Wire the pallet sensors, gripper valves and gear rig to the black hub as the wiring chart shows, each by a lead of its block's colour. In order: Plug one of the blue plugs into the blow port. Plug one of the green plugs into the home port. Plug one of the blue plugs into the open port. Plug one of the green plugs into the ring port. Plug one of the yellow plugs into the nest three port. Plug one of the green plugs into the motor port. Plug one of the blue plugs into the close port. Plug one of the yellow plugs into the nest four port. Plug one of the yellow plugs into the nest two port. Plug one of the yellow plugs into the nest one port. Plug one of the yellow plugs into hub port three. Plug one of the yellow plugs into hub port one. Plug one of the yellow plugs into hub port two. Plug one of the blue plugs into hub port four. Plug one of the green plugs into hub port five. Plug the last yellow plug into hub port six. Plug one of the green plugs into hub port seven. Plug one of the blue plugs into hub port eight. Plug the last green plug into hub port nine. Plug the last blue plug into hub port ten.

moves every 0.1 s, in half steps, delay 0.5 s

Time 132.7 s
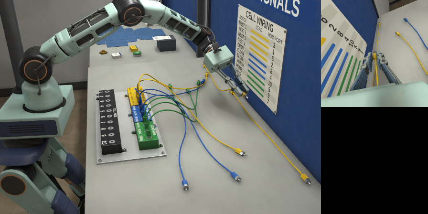C527 R563631556549556433413529461015e463551554

R409498552550542470500
R414498553549542472500
R412496553551542474500
R414496553550542476500e442466497
R410496554550546476500e442468497
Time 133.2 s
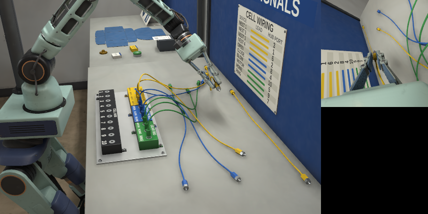C527 R536626558551566445425566510015e444530549

R410498554550548478500
R407498559551546480500
R405496559549546482500
R401496560550548484500
R396496563548548487500
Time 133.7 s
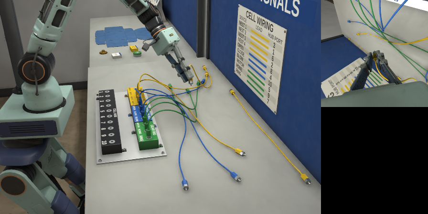C527 R510625573551576459462562569015e428520549

R396496563543544490500
R394496566539540493500
R394502564536536496500
R407528550524524498500
R427554538512512499500
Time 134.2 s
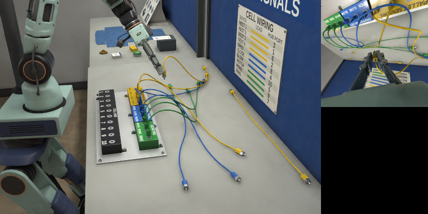C527 R487624587550582472503530595016e409514550

R466574522
R498580511
R518566506
R522540505
R515518503
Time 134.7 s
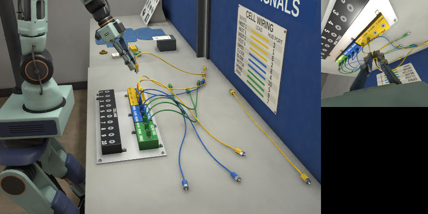C527 R460627602549585482534501594016e402513552

R508506500
hold
hold
R500500502
hold
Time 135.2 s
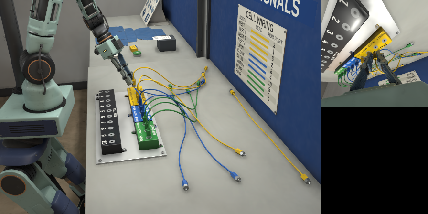C527 R461643605548586482534500594016e417518560

hold
hold
R503506503499500502500
R504510507495500503500
R504514507493500504500e532516513
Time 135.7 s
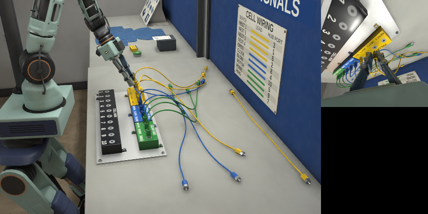C527 R462644605548586482534500594016e418518560

R501514504494500501500e529514512
R502512500496500501500
R500510500
R500514500
R500518500
R500522500
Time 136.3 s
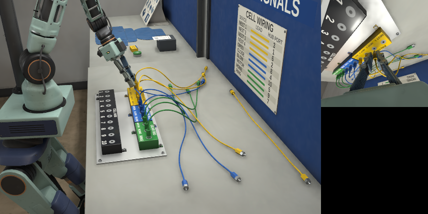C527 R462646606546586479534504594016e423521563

R500526500
R500524500
R500516500
R498506500
R498500500
